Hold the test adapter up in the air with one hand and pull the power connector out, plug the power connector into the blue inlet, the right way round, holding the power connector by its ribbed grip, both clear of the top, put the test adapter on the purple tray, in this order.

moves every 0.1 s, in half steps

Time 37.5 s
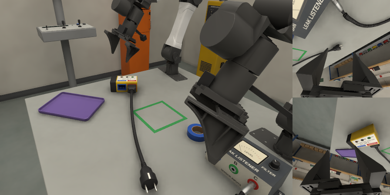C530 R473569449456587477581528448075 L534570314465593486468474409075

hold
R500500494498510498500
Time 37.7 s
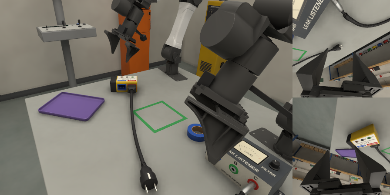C530 R473569449456587477581528448075 L534570314465593486468474409075

R499500484496524494500
R497500470492542490500
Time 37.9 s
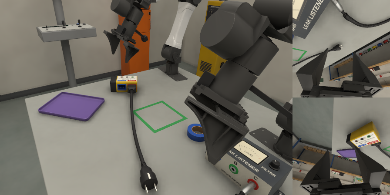C530 R474569449456587479578526443075 L534570314465593486468474409075

R494498458487556487500
R494498452487566485500
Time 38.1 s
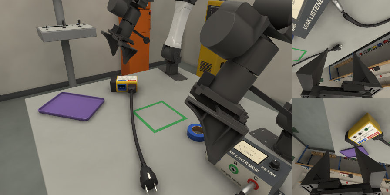C530 R473569444457589484564518425075 L534570314465593486468474409075

R494500450487568485500
R496506450487568485500
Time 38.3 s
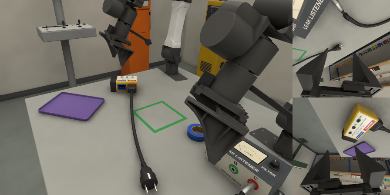C530 R472569439458590490546511412075 L534570314465593486468474409075

R496512452487568483500
R496516456487562485500
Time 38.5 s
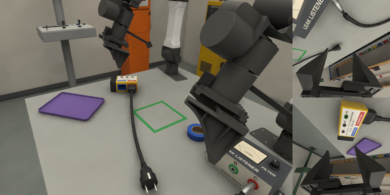C530 R472571435462592494526505404075 L534570314465593486468474409075

R496516462489554486500
R499512474494538490500
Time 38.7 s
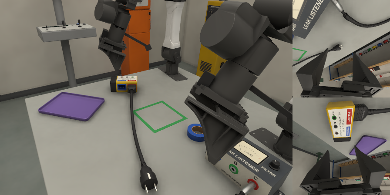C530 R472572432465594497510501401075 L534570314465593486468474409075

R499506484498520496500
R500502492500508498500
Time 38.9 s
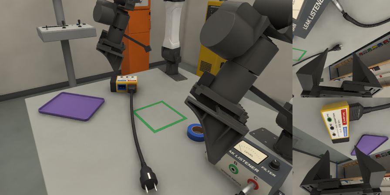C530 R472573431466594498505499400075 L534570314465593486468474409075

hold
hold
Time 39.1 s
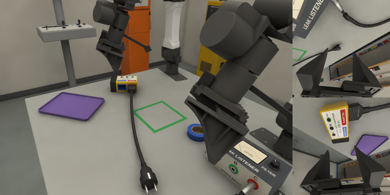C530 R472573431466594498505499400075 L534570314465593486468474409075

hold
R492518500500504498500
R486536505498508494500
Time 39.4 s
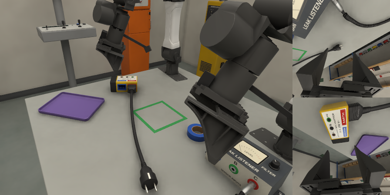C530 R472573431466594498504500400075 L534570314465593486468474409075

R482548505496510492500
R482550507496510492500
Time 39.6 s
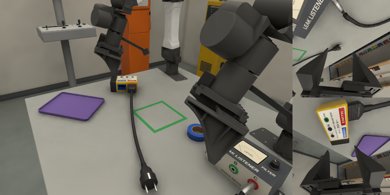C530 R470576431467594498502498400075 L534570314465593486468474409075

R486542507498508494500
R492532504
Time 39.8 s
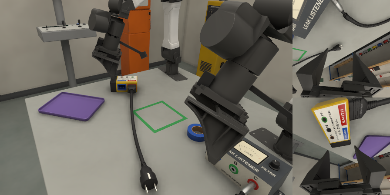C530 R468580431469595497499497400075 L534570314465593486468474409075

R496520502500504496500
hold
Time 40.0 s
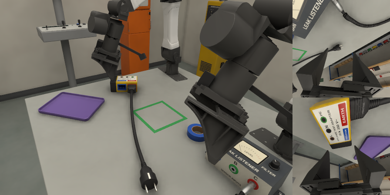C530 R468581431469595497499497400075 L534570314465593486468474409075

hold
hold
hold
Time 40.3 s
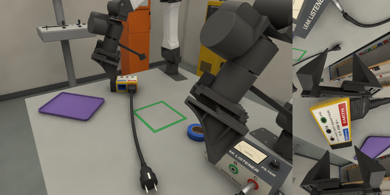C530 R468582432470595498499497400075 L534570314465593486468474409075

R498522500502500500500
R498534500504496502500
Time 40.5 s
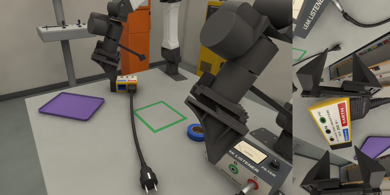C530 R468583431469595498499497400075 L534570314465593486468474409075

R500548502
R500552502
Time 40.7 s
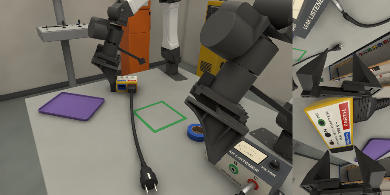C530 R467587432469595498500498400075 L534570314465593486468474409075

R502550500
R502542500
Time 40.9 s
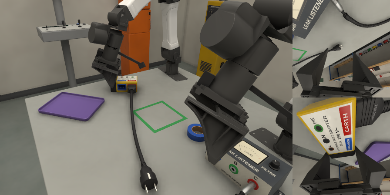C530 R467590431469595498500498400075 L534570314465593486468474409075

R502530502
R502522502
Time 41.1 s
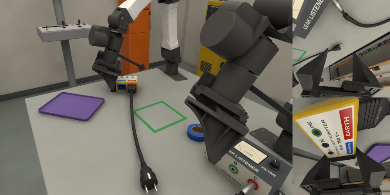C530 R467593431468595498500498400075 L534570314465593486468474409075

hold
hold
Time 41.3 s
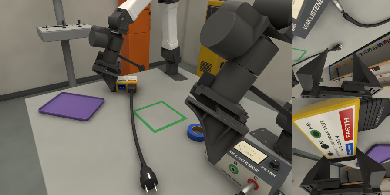C530 R467593431468595498500498400075 L534570314465593486468474409075

hold
R502510502504498500460 L499476522506494502475
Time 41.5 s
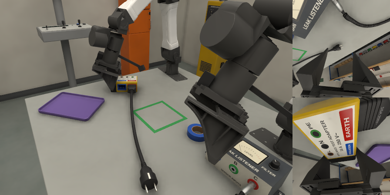C530 R467593431468595498500498400071 L534570314465593487468475409075

R502510502504498500460 L498450548514486503500
R502510502502498498460 L495418576520476507500
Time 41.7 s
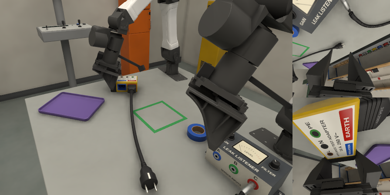C530 R467593431468595498500498400064 L534567317466593489471478407050

R504506502502498498490 L492398594526470509500
R506494502502498498490 L491398612530466511500
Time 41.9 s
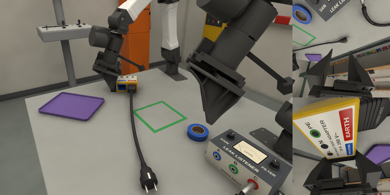C530 R467593431468595498500498400064 L533556328463593494484487402050

R510472502500498496490 L491410622536462510500
R518436499498498490500 L492436634540458508500
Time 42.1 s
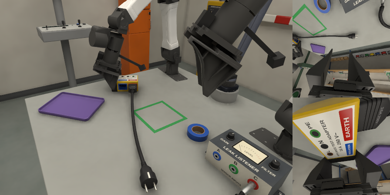C530 R469592432471596500500499400064 L532548339460592500496499400050

R524398491492498488500 L492454642542454508500
R535386479479500483500 L490470647542454508500
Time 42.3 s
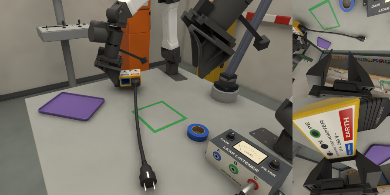C530 R472585432477597499500499400065 L532545353457590507510513401050

R551396472471502475500 L490478651542452510500
R565424471467502467500 L488482651543452514500
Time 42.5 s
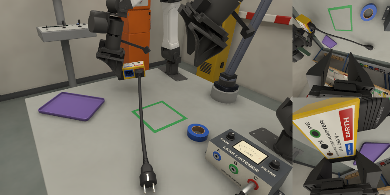C530 R477578430486599491499491400065 L531543367454588513525527407050

R569448473466502463500 L490488649543452514500
R571460473464502461500 L492496646543450512500
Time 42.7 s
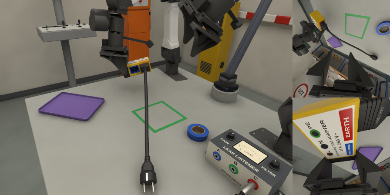C530 R483575429498599484497484401065 L530542381447583518537541416050

R573462471464502461500 L492500646542450510500
R579464471464504459500 L492502648542452510500
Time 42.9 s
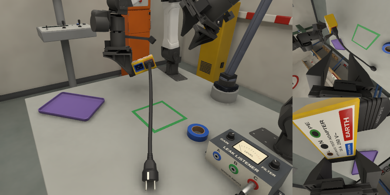C530 R488574427509597475495476403065 L529541395441578521547554430050

R581466471464504459500 L490506643540454508500
R573468473466504461500 L491508624534458507500
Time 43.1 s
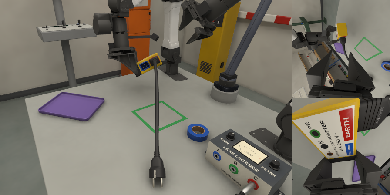C530 R493573425516594470492471405065 L529540405437574523553562442050

R561466475471504467500 L494510600528466505500
R543468478475504475500 L497508564518478503500
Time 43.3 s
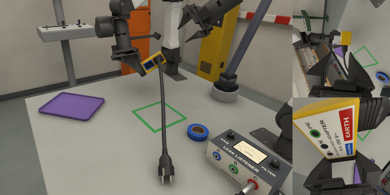C530 R499573424525590464488466407065 L529542417433571522559569457050

R529468483 L496502536510488504500
R521470485
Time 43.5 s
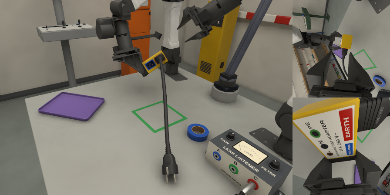C530 R500573424527589463487465407065 L529542419432570522559570460050

hold
hold
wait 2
